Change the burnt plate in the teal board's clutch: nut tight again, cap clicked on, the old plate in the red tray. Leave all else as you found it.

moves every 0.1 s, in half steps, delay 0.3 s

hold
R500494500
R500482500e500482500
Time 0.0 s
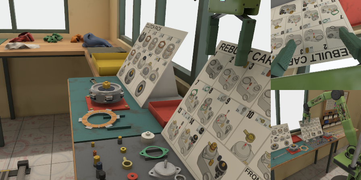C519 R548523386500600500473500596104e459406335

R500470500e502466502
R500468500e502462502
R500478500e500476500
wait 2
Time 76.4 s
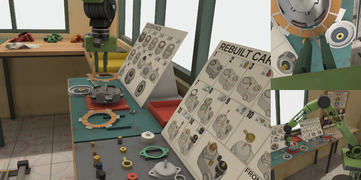C519 R466562477500600500403500475019e430421398

R439536567500512500500
R443534561500510500500
R451530551500508500500
R464530538500506500500
R475534527500504500500
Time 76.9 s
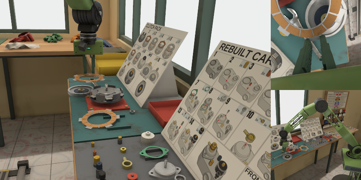C519 R451569493500600500401500485019e423429409

R487542515
R494542506502502500500
R500532500
R500518500500500500500
R500508500
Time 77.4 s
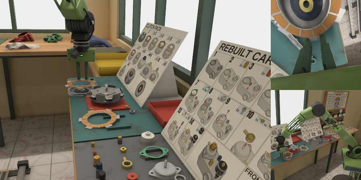C519 R443579500500600500401500489019e419437418

hold
hold
R500498500500500500510
R500498500500500500505
hold
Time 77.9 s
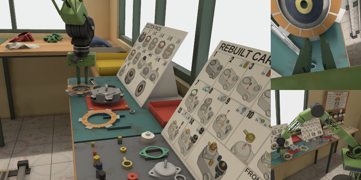C519 R443583500500600500401500489019e419439420

R500496502
R500492504
R504478500
R508466492
R519466479500496500500
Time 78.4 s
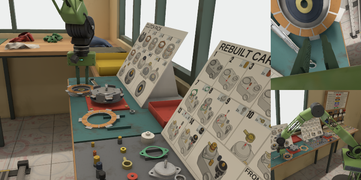C519 R443582501500600500401500489024e419439420

R530478466500494500504
R546488452500492500500
R557490437500488500500
R566492429498486500500
R568492426500488500500
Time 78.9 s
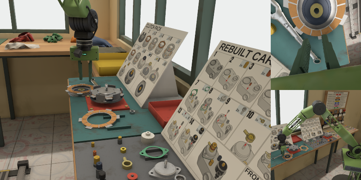C519 R449575495500600500401500486029e421434415

R561494435500488500500
R549496445498490500500
R532500464498494500500
R519506479
R509514490500498500500
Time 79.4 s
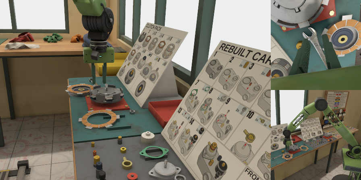C519 R465573478500600500403500475028e431427405

R504518494
R502514496
hold
hold
hold
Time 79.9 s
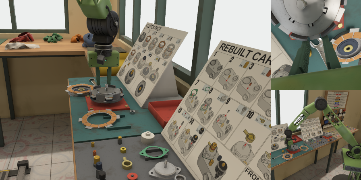C519 R469576473500600500404500473028e435427403

R500500502500500500471
hold
R500500500
hold
hold
hold
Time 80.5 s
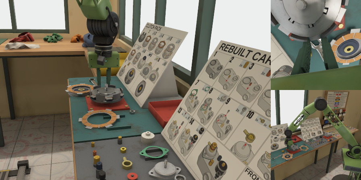C519 R469576473500600500404500473020e435428403

hold
hold
hold
R500496500
R500492500500500498500
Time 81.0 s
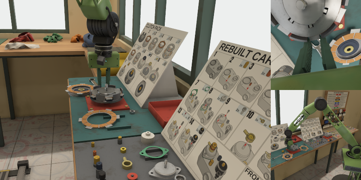C519 R469576473500600500404500473019e435428403

R500484500
R500476500
R500466500
R498460500
R494462504498502500500
R491466510
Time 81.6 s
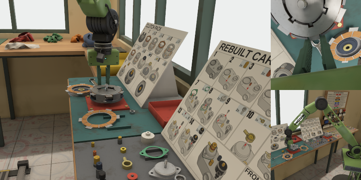C519 R469573473501600500404501473019e434426401

R485476517500502500500
R481486521500504500500
R475498529498504500500
R466504538498506500500
R457510550500508500500
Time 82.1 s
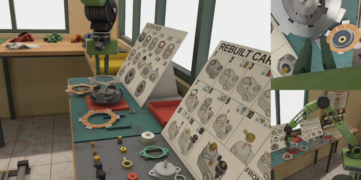C519 R467564475501600500403501474019e431422399

R447512561500510500500
R443516565500510500500
R445514563500510500500
R455512552500508500500
R464512540500506500500
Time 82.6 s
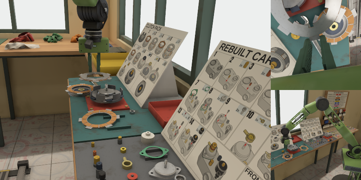C519 R457566487500600500402500481019e425426406

R474518531500504500500
R477524523500504500500
R485534517
R493540510
R496538506
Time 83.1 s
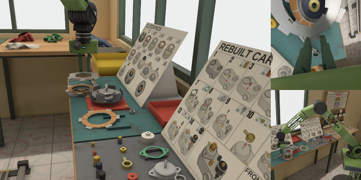C519 R446570500501600500401501487019e419433415

R498532502
R500522498
R500514498
R500506500
hold
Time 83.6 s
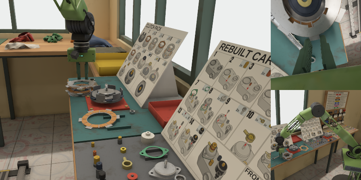C519 R443579502501600500401500488019e419439420

R500500500500502500500
hold
R500500500500500500510
R500500500500500500505
hold
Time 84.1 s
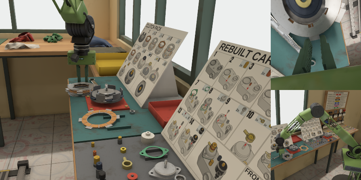C519 R443581502501600500401501489019e419440421

hold
hold
R500496500
R500488502
R504476498500498500500
R510464491500498500504
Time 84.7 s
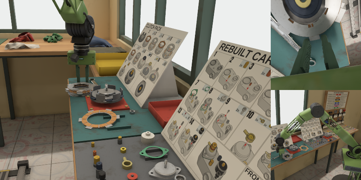C519 R443581502501600500401501489024e419440421

R523466475500496500500
R538480458500492500500
R555492439500490500500
R564494425500488500500
R570494418500488500500
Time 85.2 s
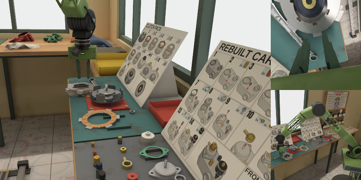C519 R445575500501600500401501487028e420435417

R568494420500488500500
R557496433498490500500
R543498450498492500500
R527506471
R513516485500498500500
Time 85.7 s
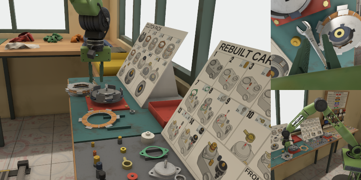C519 R462573481500600501403501477028e430428406

R504524494
R502522496
R500514498
R500508500
hold
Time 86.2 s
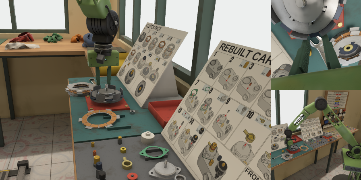C519 R469576473500600500404500473028e435427403

R500500500
R500498500500500500471
hold
hold
hold
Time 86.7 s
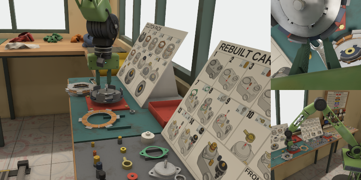C519 R469578473500600500404500473028e435428404

hold
R500500500
hold
hold
hold
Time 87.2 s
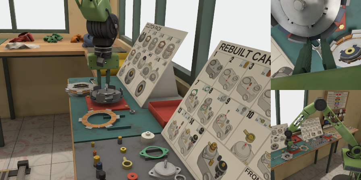C519 R469578473500600500404500473020e435428404

R500498500
R500492500
R500484500
R500474500
R502464500
R502458498
